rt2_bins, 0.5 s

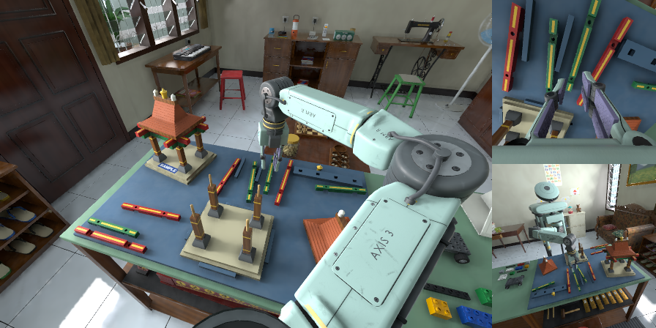R 757 -114 108, 0 0 -100, -1 -100 0, 28. Base. Camera 240 -5 567, 75 -4 -66, -6 -100 0

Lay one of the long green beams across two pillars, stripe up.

0 156 119 91 129 128 80 195 128 128 128
